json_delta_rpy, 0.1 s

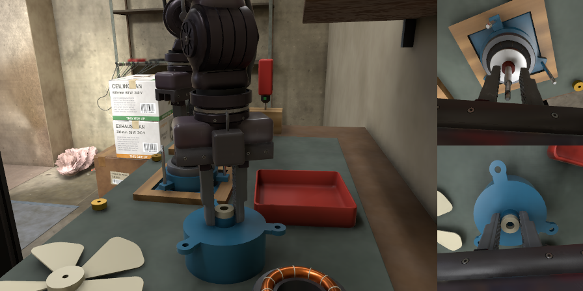R 571 -220 927, 0 1 -100, 92 38 0, 26. L 458 2 963, 0 0 -100, -41 -91 0, 26. Base. Camera 656 -604 1131, -22 93 -29, 98 22 -3

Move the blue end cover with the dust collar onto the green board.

{"right": {"grip": 0.38}, "left": {"grip": 0.01}}
